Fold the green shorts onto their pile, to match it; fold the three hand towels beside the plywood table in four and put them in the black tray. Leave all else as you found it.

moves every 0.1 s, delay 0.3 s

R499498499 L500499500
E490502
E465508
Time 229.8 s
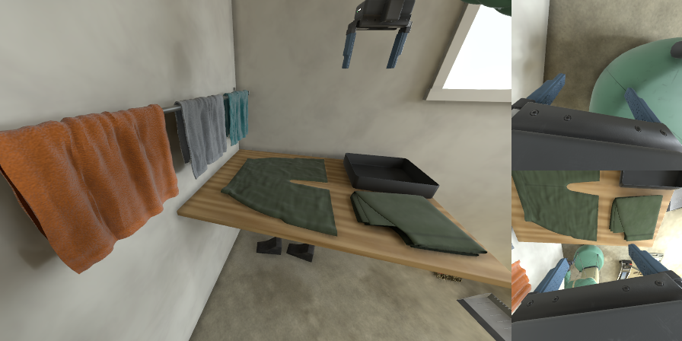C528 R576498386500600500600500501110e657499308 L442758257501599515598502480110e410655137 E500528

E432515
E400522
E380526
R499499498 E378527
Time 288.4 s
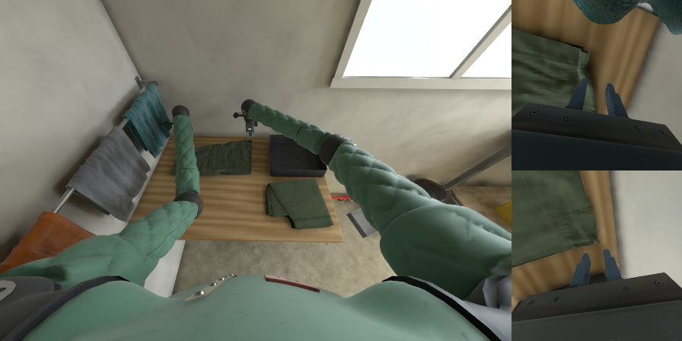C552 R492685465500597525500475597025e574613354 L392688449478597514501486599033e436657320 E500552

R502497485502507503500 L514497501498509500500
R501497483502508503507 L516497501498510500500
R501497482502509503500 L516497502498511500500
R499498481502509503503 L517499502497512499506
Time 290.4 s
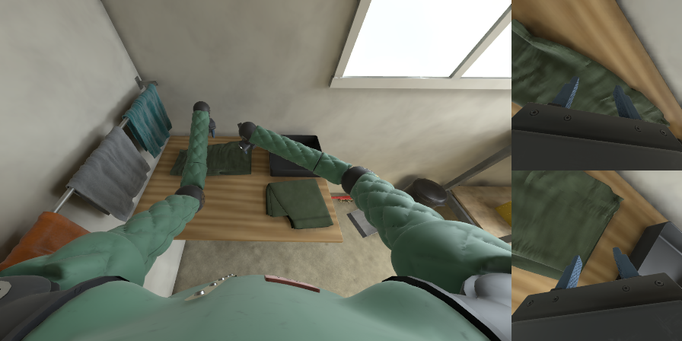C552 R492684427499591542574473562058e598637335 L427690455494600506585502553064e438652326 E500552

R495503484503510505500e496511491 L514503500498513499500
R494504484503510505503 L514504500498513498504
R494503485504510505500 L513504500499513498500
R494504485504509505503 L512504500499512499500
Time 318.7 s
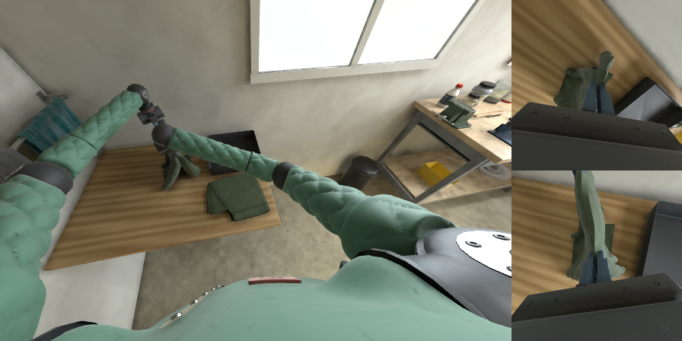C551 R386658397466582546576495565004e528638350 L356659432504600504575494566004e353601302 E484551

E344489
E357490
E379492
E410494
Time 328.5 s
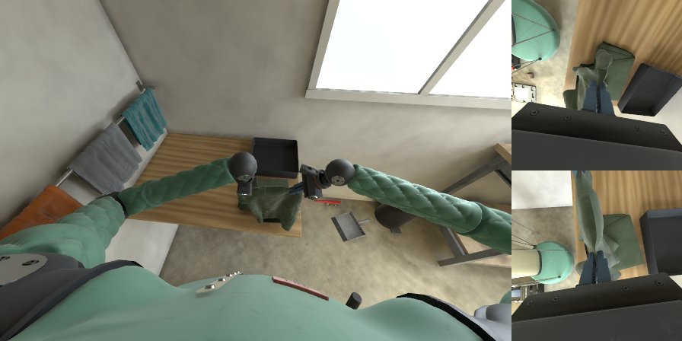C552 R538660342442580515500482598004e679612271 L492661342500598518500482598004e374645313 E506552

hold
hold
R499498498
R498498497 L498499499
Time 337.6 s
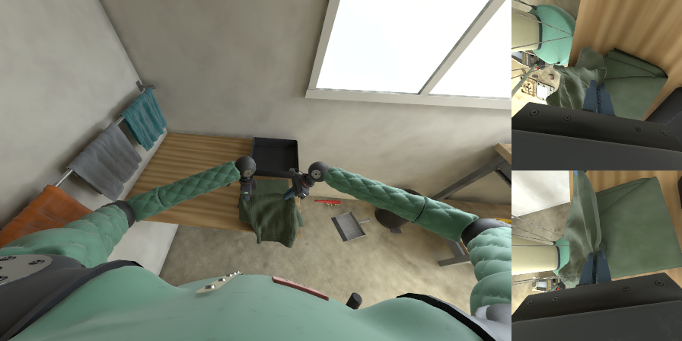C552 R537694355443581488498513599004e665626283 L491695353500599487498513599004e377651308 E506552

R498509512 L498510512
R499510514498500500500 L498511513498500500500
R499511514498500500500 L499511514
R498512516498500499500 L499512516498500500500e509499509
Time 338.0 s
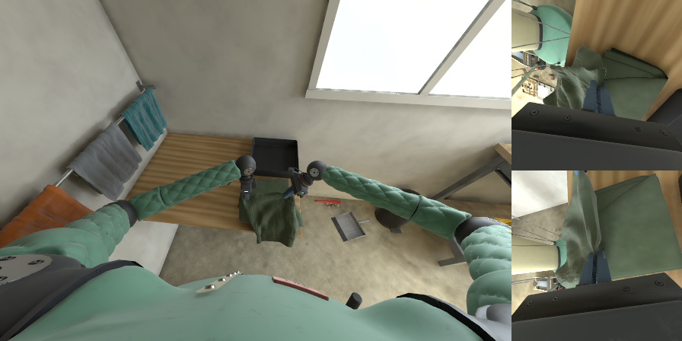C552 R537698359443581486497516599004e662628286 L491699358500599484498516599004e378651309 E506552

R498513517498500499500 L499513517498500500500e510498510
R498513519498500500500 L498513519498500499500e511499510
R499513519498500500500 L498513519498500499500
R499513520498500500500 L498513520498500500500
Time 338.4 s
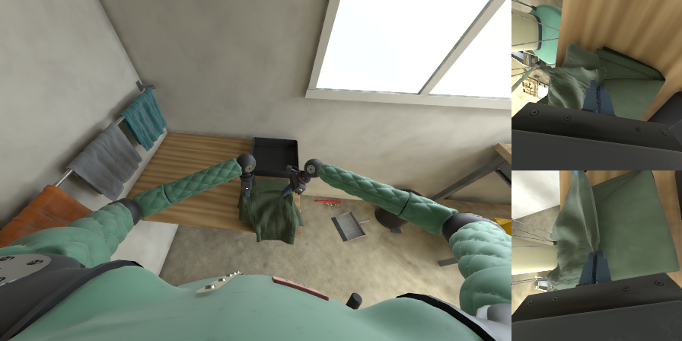C552 R537703365443580483497519598004e659630289 L490704363500598481498519598004e380651310 E506552

R499513520498500500500 L499513520498500500500
R499513521498500500500 L500512521498500500500
R499511521498501499500e480505519 L499511520498500500500
R499509522e480503520 L499510521498500500500
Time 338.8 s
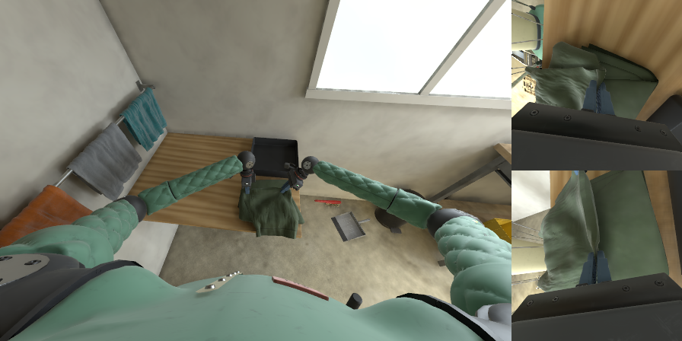C552 R537709374443580480497522597004e653633294 L490710372500597478498522597004e384651313 E506552

R500507521499500500500 L499508520
R499506520 L499505520
R499504519 L499504519
R499502518 L500503518500500500500
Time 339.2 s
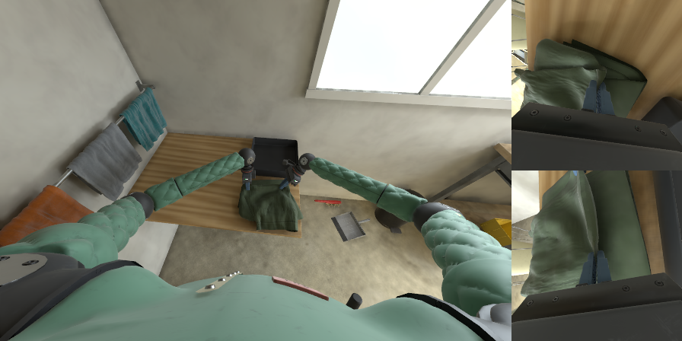C552 R536715384443579478497525597004e644635301 L490716382500597474498526597004e391651317 E506552

R499501517 L499502517
R499501515 L499501515
R499500512 L500500512
L500499506
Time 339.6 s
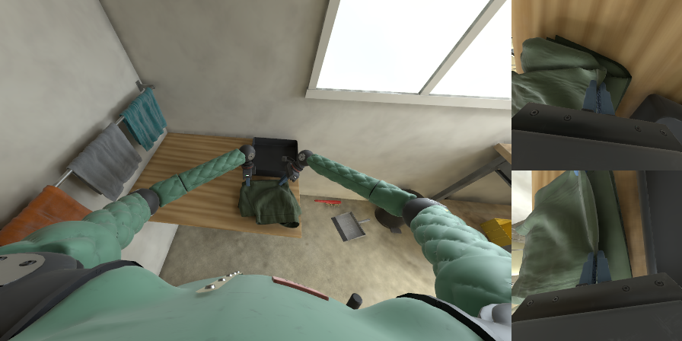C552 R536717392443579477497526597004e639636306 L489718390500597474498526596004e395650321 E506552

hold
R500499499
hold
hold
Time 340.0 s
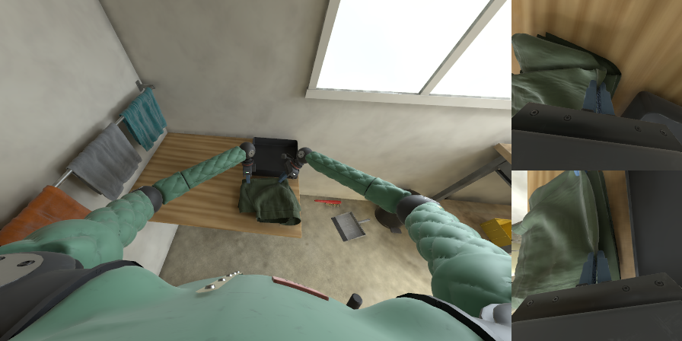C552 R536717395443579477497526597004e637636307 L490718393500597474498526597004e396650322 E506552

hold
hold
R499501501504500500500 L499502501504500500500e502498503
R499503502508500500500 L499504502508500500500e499499501
R499503502509500500500 L499503503508500500500e499500500
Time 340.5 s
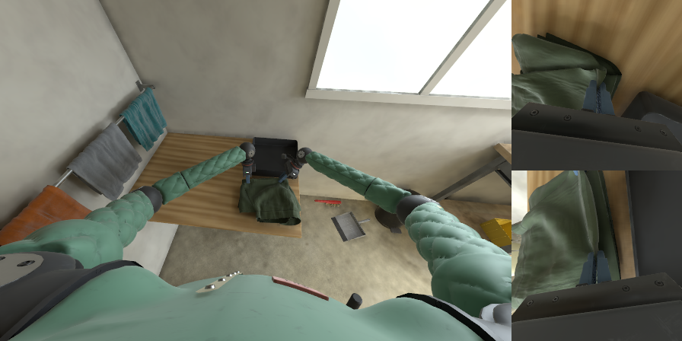C552 R536717395443579478497526597004e637636307 L490718393500597474498526597004e396650322 E506552

R500502503508500500510 L500501503508500500505
R500500504505500500505 L500500504
R500500505503501500512 L499500504503500500512
R499499505 L499500505
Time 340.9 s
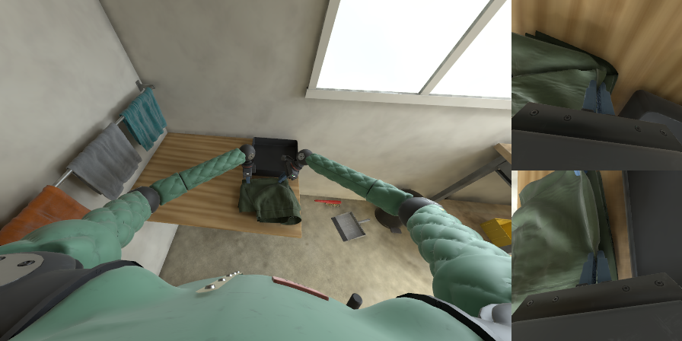C552 R536719396443581485497516599004e638637306 L489720395500599483498517599004e394649322 E506552

R499499505501500500515 L499499504502500500508
R499498504502500500500 L500498504
R499498504502500500505 L499498504501500500505
R500497504502500500500 L500497504502500500500
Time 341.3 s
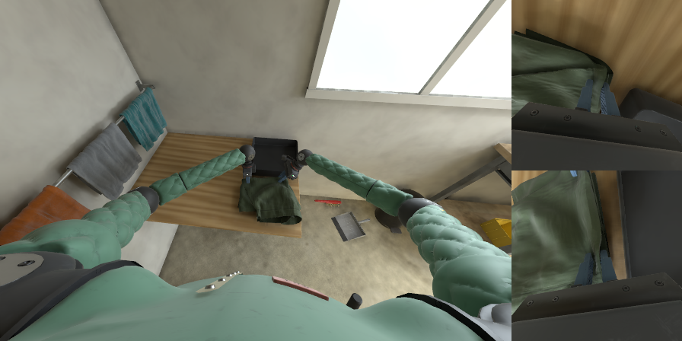C552 R536719399442581488497512599024e637637306 L489721397500599488498512599024e394649321 E506552

R500496504502500500500 L500496504
R500492503502500500500e496496507 L499493504502500500500
R499488503503500500500 L499489504503500500503
R499485501503500499500 L499485502503500500500
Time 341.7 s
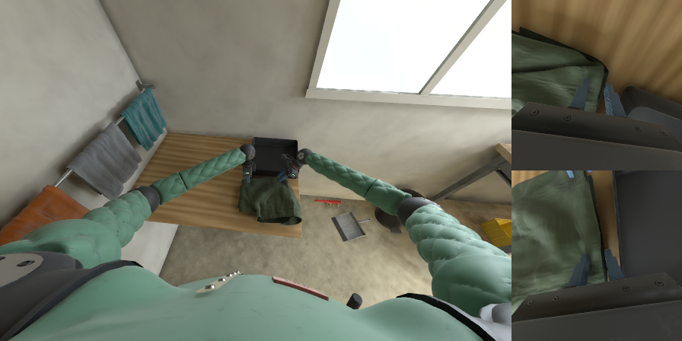C552 R536719401442581490497510599029e637637306 L489720399500600490498510599029e394649322 E506552

R500484499502500499503 L500482499503500500500
R500478498502500500500 L499478497
R499475495503500501500 L500475496502500500500
R499472493503500500500 L500472494503500500500e495493506
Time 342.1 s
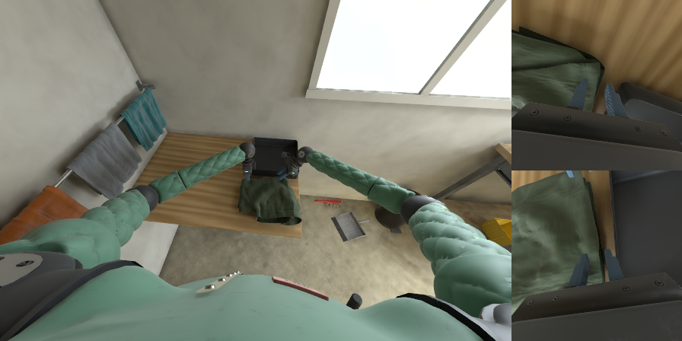C552 R536714402443582494497506600029e640634306 L489715400500600494498506600032e392648322 E506552

R500468492503500500500 L500468492503500500500e493491506
R500464490502500500500 L499465490502500500500
R500464489502500500500 L500464489502500499500
R499476492 L500476492
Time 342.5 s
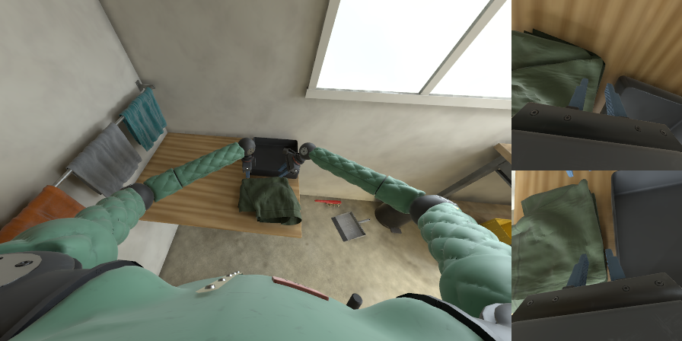C552 R536702400443582497497502600032e645631304 L489703398500600498498502600032e388644323 E506552

hold
hold
R499499500
hold
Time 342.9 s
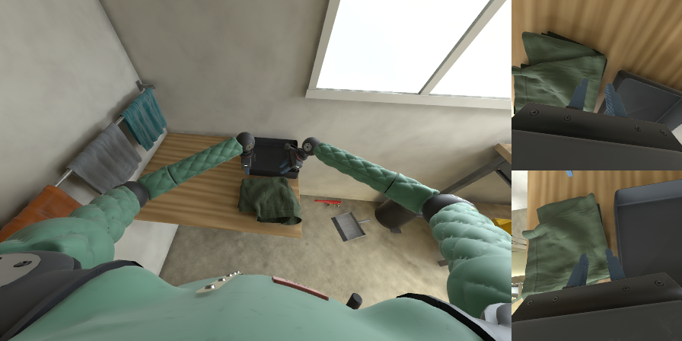C552 R536692397443582499498500600032e650627303 L489694396500600500498500600032e385643323 E506552

hold
hold
R500498497
hold
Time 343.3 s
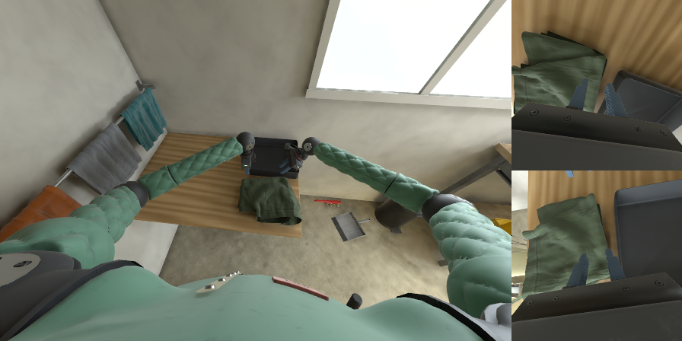C552 R536693397443582498497500600032e650627303 L489694396500600500498500600032e385643323 E506552

hold
hold
R499498494500503499503
R498497488499506498507e503497499
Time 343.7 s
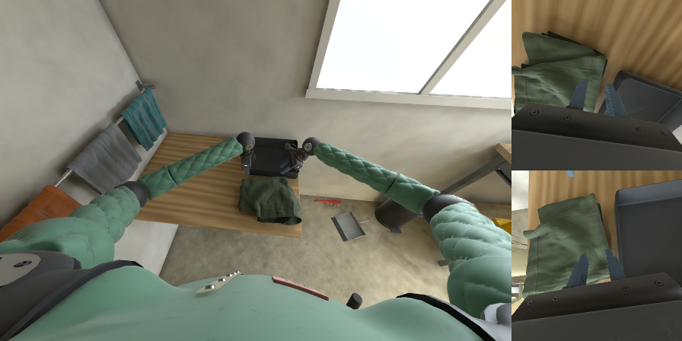C552 R536692397443582498497500600032e650627303 L489694396500600500498500600032e385643323 E506552

R498497483499509497500
R499497482499510496511
R499498480498511495500
R498497479498512495506
R499498477498513495500
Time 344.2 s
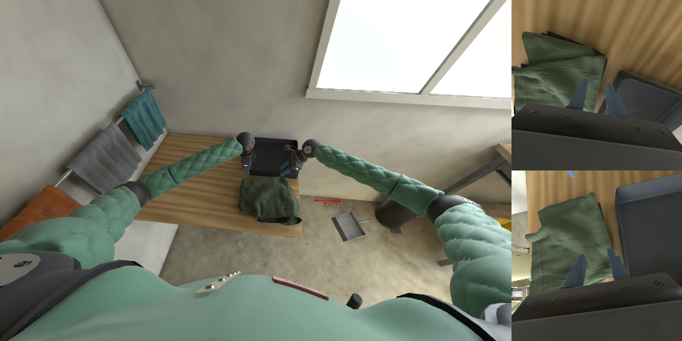C552 R536692392445584503507501600043e654626300 L489694396500600500498500600032e385643323 E506552

R499499476498514495506
R498498474498515494500
R498498473497515494507
R498499472497515494500
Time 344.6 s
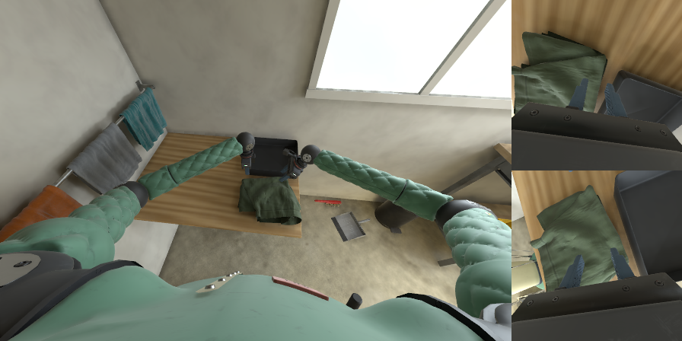C552 R536692384452587509523503597049e656625297 L489694396500600500498500600032e385643323 E506552

R499500471497516493506
R499500470497517493500
R498500471498517494506
R497499471500517496500
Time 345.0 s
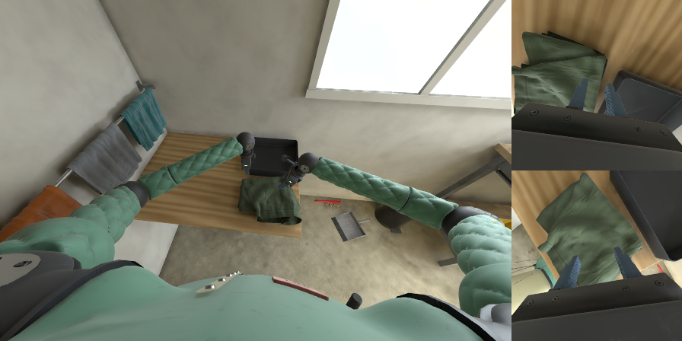C552 R535692374462591516544503590062e658627292 L489694396500600500498500600032e385643323 E506552

R497500471501518499504e498512488
R497501472502518500500
R496502472503518501505
R495503472504517502500
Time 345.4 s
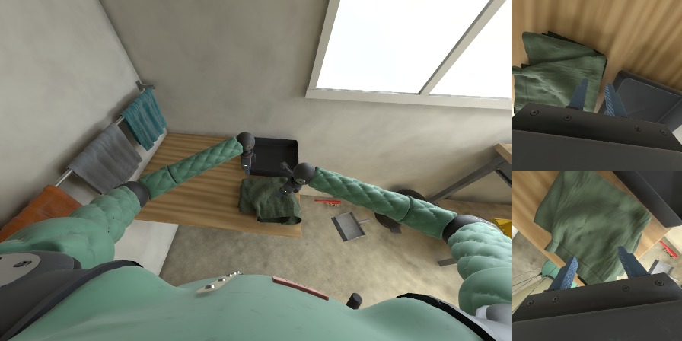C552 R535692360476594523568500573078e659633285 L489694396500600500498500600032e386643323 E506552

R495505473504517501504
R495505474503517501500
R494505475503517501504
R495506476503516501500
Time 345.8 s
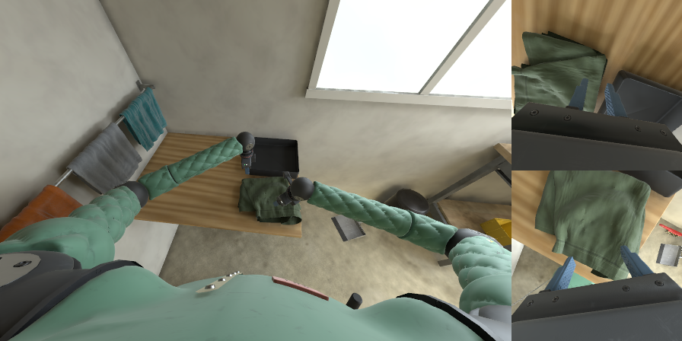C552 R534693348481593533585499553087e658640276 L489694396500600500498500600032e385643324 E506552

R495506477503515501504
R495506479503514501500
R495506480503513501500e489514486
R496506481503512501500e490513487
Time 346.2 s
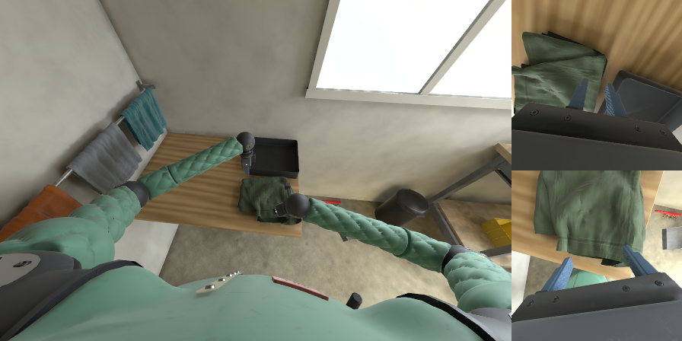C552 R532696338488591540595499530095e654649267 L490694396500600500498500600032e386643324 E506552

R497506483502511501505e490513487
R497505485502510501500e490512489
R497503488502508501500
R498501493501505500500
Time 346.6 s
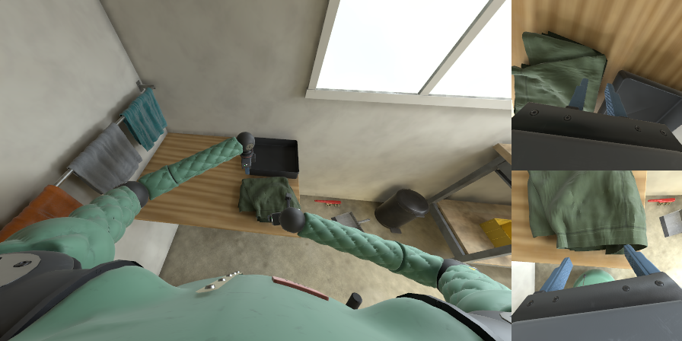C552 R531699331495589545599500512100e650655260 L490694397500600500498500600032e386643324 E506552

R499500497
hold
R500499499
hold
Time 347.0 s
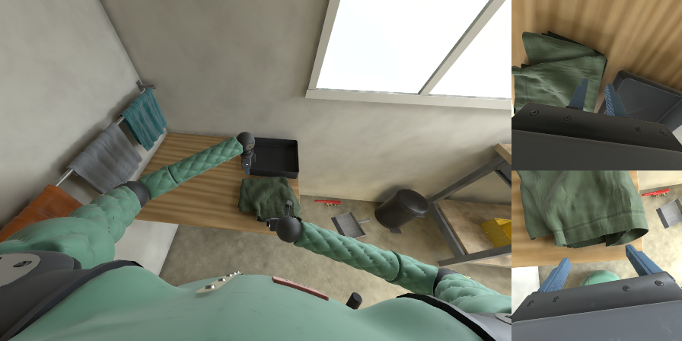C552 R530701327499588547600500501100e648658257 L490694397500600500498500600032e386643324 E506552

hold
R500500499
hold
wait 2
R501502499501500500497 L499498497501502501500
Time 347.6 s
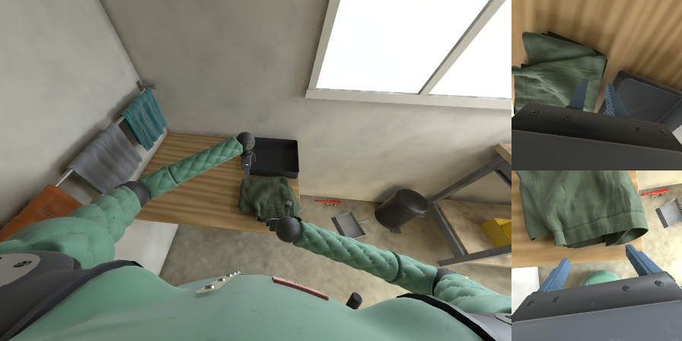C552 R530701327499588547600500502100e648658257 L490694397500600500498500600032e386643324 E506552

R503504499503500500493 L498498494503505501500
R504505499504500500500 L497498492503507501500
R504505500504500500495 L497498492503508501503
R504507500504500500500 L497498492504509500500
R505507500504500500495 L496499491504509500500
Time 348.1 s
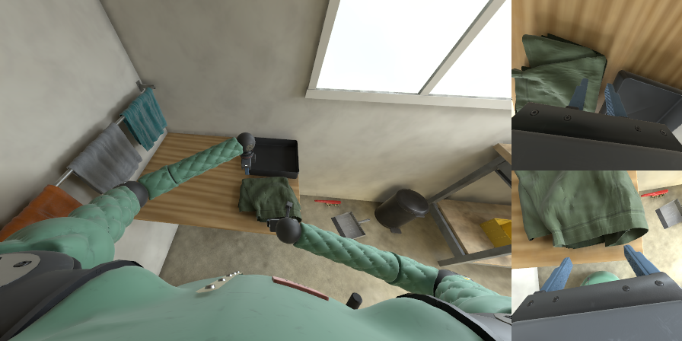C552 R530702327499587549600500502093e648657255 L489694396499600502501498600032e385643324 E506552

R505507500505500500500 L495499489504510501500
R505507500505500500494 L496498488504511501500e491493500
R505508501506500500500 L496498487505512501500
R506508501506500500494 L496498486505512501503
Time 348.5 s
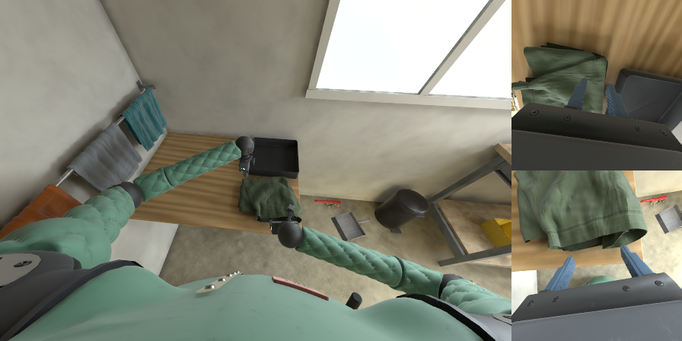C552 R532705327499584554600500502083e650657253 L488694393499600507514493599035e381641322 E506552

R505508501506500500500 L496499485505512501500
R504507502506500500494 L496499485505513501500
R504507503507500500500 L495499484506514501500
R503506503507500500494 L496498483506514501500
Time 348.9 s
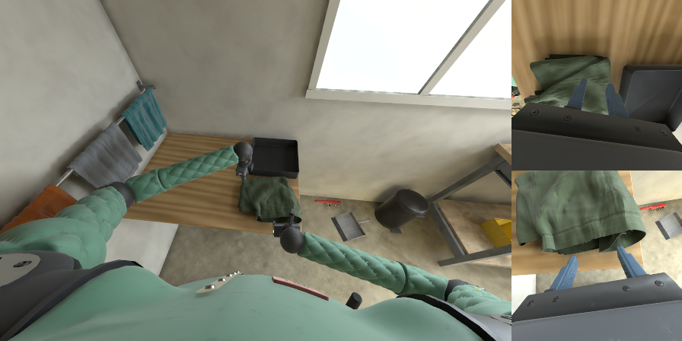C552 R535709328499580560600500502071e652656249 L486694387499599514531487594038e375639320 E506552

R503506502506500500500e501499500 L495499482506514502500
R502505502505500500500 L495498482506514503504
R502504503 L495500480507514504500e487492496
R501505502 L495501478508515504506
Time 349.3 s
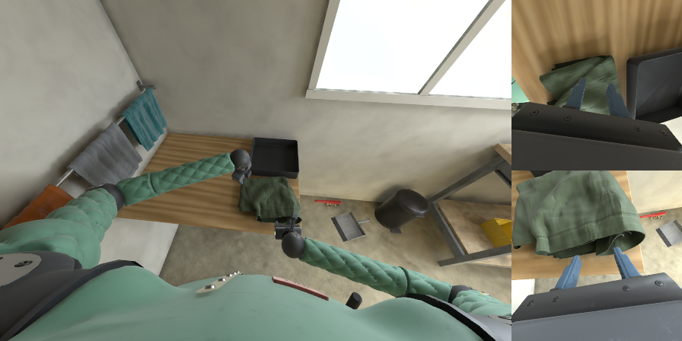C552 R537713330499573568600500502059e653656246 L485694380501597524551479583038e368636316 E506552

R501504504 L494503476509516505500
R500504504500500500497 L494504475509515505500
R501504505 L495506474509515505500
R501504505 L495506475509515505503e488495492
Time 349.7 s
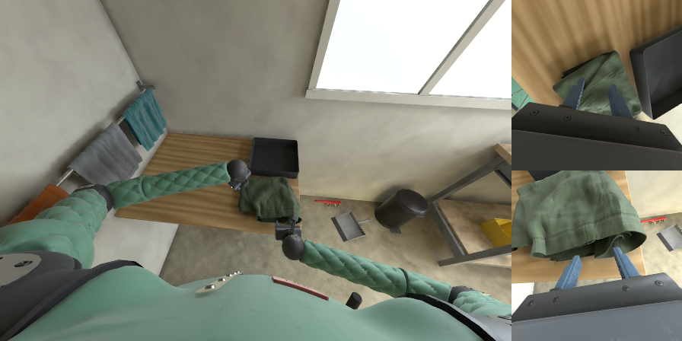C552 R538715331499571571600500502059e653656246 L482694372502594534569474568044e362633313 E506552

R501503505 L495507475509515505500
R501503505 L495507476509515505500
R501503505 L497507477508515505500
R501503505 L498507478508515505503
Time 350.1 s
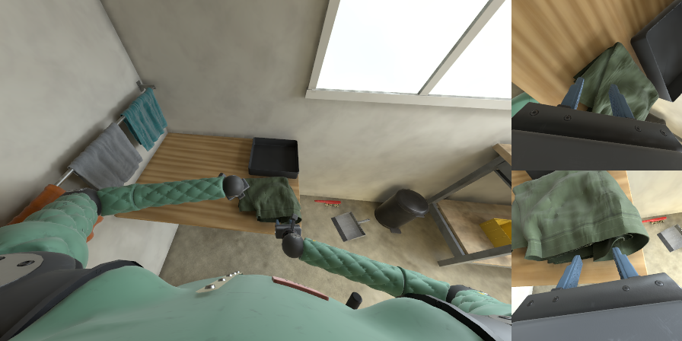C552 R538717334499571571600500502056e653656247 L481697363503590544583473549047e358632310 E506552

R500503504 L499506481508514505500
R500503503 L499505483508512505500e496497498
R500503502 L499505484507511506500e497498500
R501504502 L500505485506511506500
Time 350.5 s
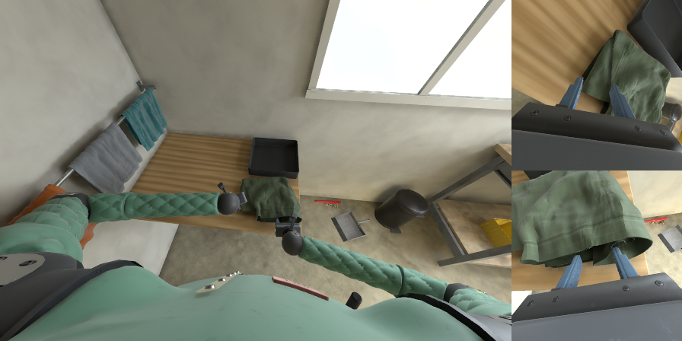C552 R538719337499571571600500502056e652657248 L479701352509583555594475523050e352631304 E506552

R501504502 L500504487505510506500
R501503502 L500504488505509506503
R500502501 L501504488505509506500
R500502501 L502504489505509505500
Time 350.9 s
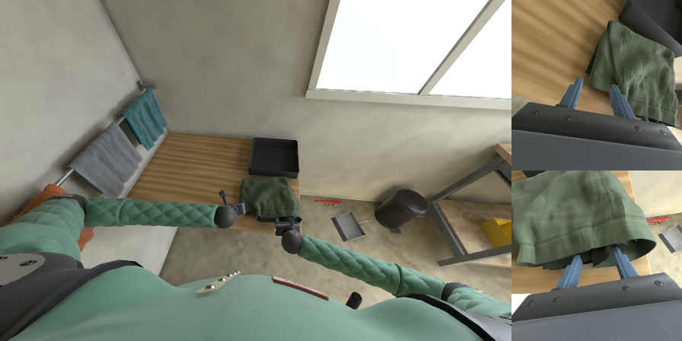C552 R538721338499571571600500502056e651657248 L479703346511578561598482505050e351631303 E506552

R501502501 L502503490505508505500
R501503501 L501503491505507505500
R501502500 L502503493504506504500
R500502500 L502503493504506504500e502499504
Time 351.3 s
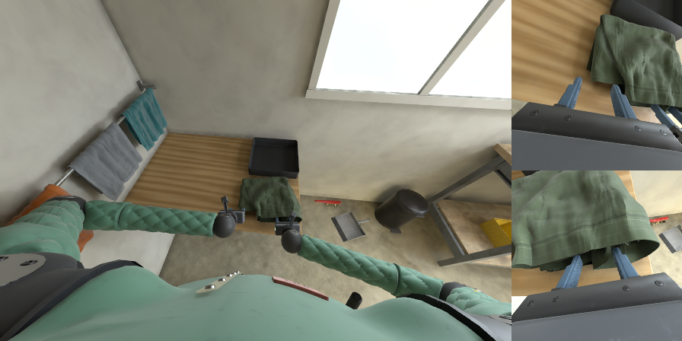C552 R538722339499571571600500502056e651658249 L480705342513575565599489492053e351631302 E506552

R500502500 L502502494503506503500
R500501500 L502501495503505503500
hold
R501500500
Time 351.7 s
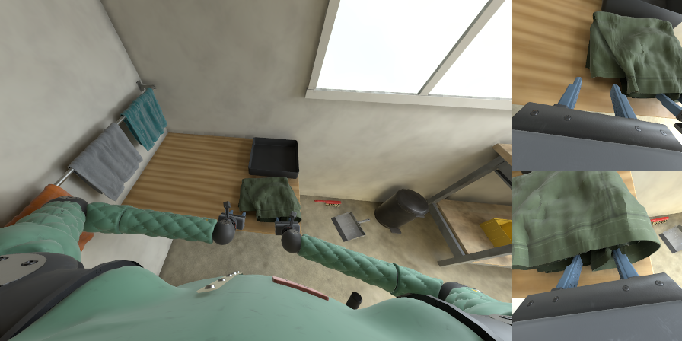C552 R539724339499571571600500502056e651658249 L480707339515572568598497482053e352632302 E506552

L500499499
hold
R500499499
hold
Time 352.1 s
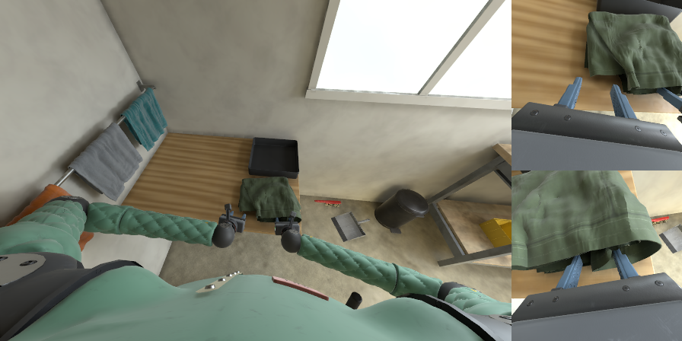C552 R539724340499571571600500502056e650658249 L481707338516570569597500478053e352632303 E506552

L501499499
hold
L501499500
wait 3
R500500500
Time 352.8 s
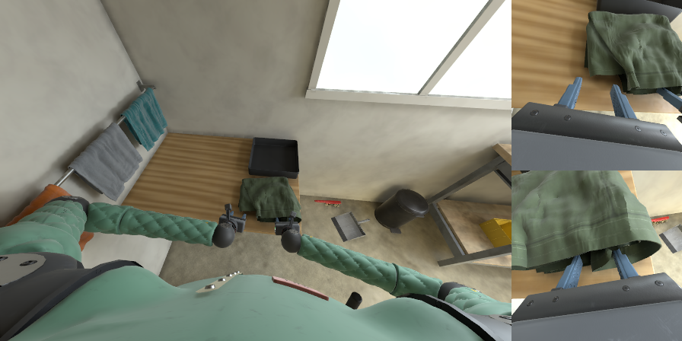C552 R539725340499571571600500502056e650658249 L481707339516571569597500478053e352632303 E506552

R500501500500500500486
R500501501
hold
hold
R501499500501500500497
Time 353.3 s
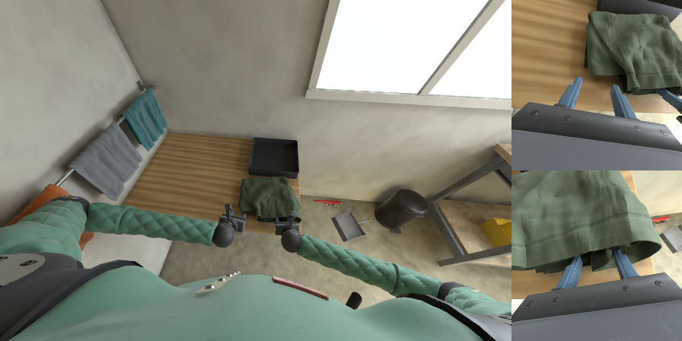C552 R539725340499571571600500502043e650658249 L481707339516571569597500478053e352632303 E506552

hold
R501499499500500500490
R501499499500500500490
R502500500500500500490
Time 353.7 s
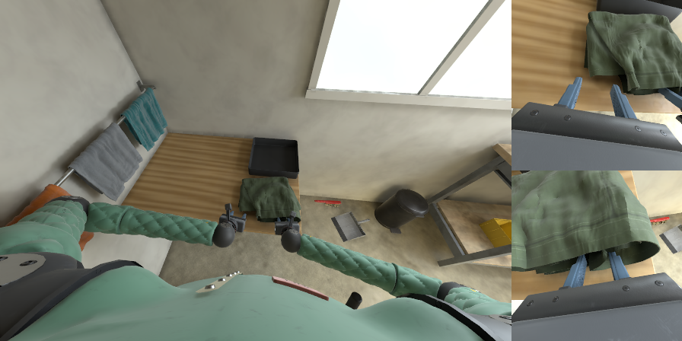C552 R539725340499570571600500502040e650658249 L481707339516571569597500478053e352632303 E506552

R503500499500500500490e502498505
R503499499500500500490
R503499500500500500490
R502499500500500500494
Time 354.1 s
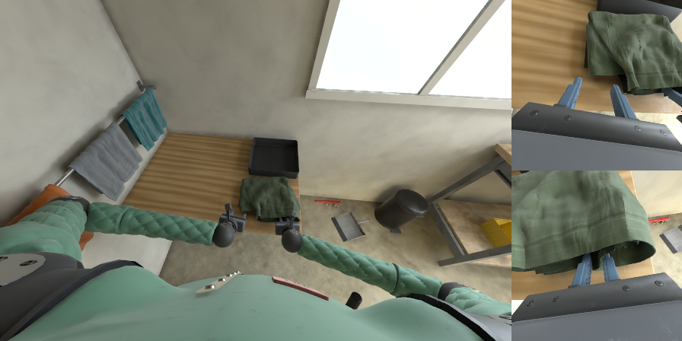C552 R539725340498570571600501502020e650658249 L481707339516571569597500478053e352632303 E506552

R502500499500500500494
R502499499
hold
hold
